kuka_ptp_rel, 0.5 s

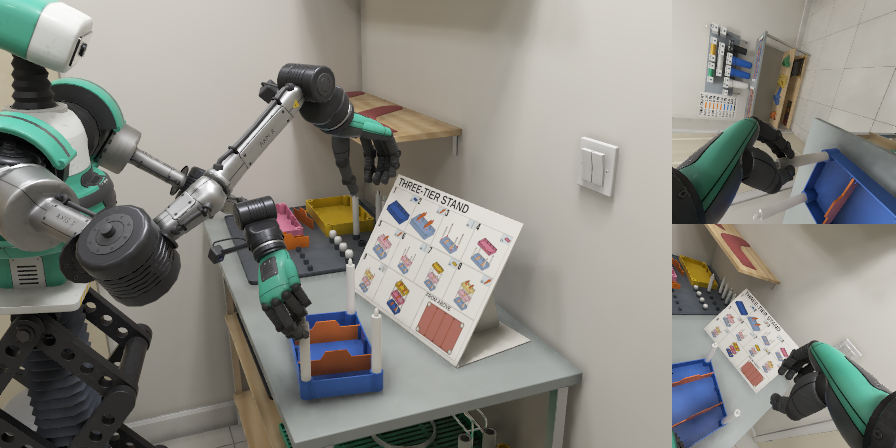R joints 75 50 -44 97 81 -76 -1, 553 -176 398, 12 11 -99, 75 64 16, 29, tips 15 25 124, 21 69 125, 4 69 125, -12 70 122, -28 72 109. L joints 55 8 -71 92 48 -57 -39, 436 -184 142, 50 -8 -86, 23 97 4, 9, tips 14 -32 124, 24 -53 125, 6 -58 126, -10 -43 56, -22 -41 51. Torso joints 325. Base. Camera 380 -1168 694, 12 93 -34, 99 -14 -4

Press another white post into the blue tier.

R: PTP_REL {A1 0.01, A2 -0.03, A3 -0.01, A4 -0.06, A5 -0.01, A6 0.00, A7 -0.03}
R: GRIP(29.8)
L: PTP_REL {A1 -0.43, A2 0.00, A3 -0.27, A4 -0.40, A5 -0.29, A6 0.59, A7 -0.22}
L: GRIP(12.6)
L: SET_thumb({thumb_x -1.9, thumb_y 14.4, thumb_z 4.1})
L: SET_index({index_x 1.2, index_y -7.1, index_z 1.9})
L: SET_middle({middle_x 0.6, middle_y -11.7, middle_z 5.0})
